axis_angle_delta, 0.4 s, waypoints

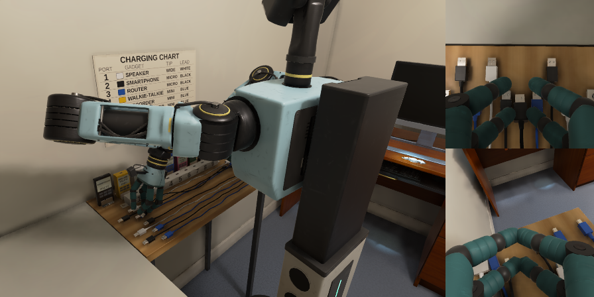R 412 -183 64, -4 -82 -57, -98 15 -15, 0, tips 19 -7 126, 19 3 124, -19 5 128, -19 -5 128. L 343 282 52, -6 42 -91, 99 14 0, 17, tips 19 17 131, 19 -16 131, -19 -12 130, -19 15 131. Base. Camera -322 557 579, 68 -60 -42, -65 -76 5

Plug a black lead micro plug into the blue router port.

right position: 0.1 0.1 0.1; gripper: 1.3; thumb: 0.0 -1.1 0.6; index: 0.0 1.4 0.7; middle: 0.0 0.7 0.3; ring: 0.0 -0.8 0.3
left position: 0.0 0.0 0.0; rotation: -0.98 0.15 0.11 0.4; gripper: 1.6; thumb: 0.0 -0.1 -0.1; index: 0.0 0.0 -0.1; middle: 0.0 1.2 -0.6; ring: 0.0 -1.3 -0.5
base: 0.0 0.0 0.0
